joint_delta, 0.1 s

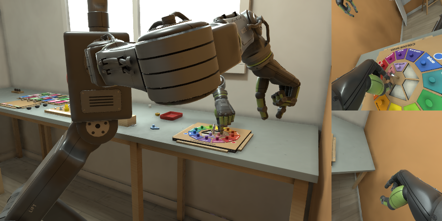R joints 98 80 -83 128 72 -76 50, 426 -310 221, 1 0 -100, 100 0 1, 13, tips 15 27 124, 15 67 125, 7 44 74, -10 40 66, -22 39 60. L joints 63 35 -67 72 102 -75 -72, 516 135 31, 3 -2 -100, 17 99 -1, 1, tips 16 -35 125, 16 -58 126, 7 -45 63, -10 -43 56, -22 -42 51. Torso joints 389. Base. Camera 28 -822 372, 23 94 -23, 97 -24 0

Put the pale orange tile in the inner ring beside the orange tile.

R500500500500500500500499t500500500i500500500m500500500r500500500l500500500 L508502487500509507499505t500504500i500496500m500500501r500500500l500500501 B500500500
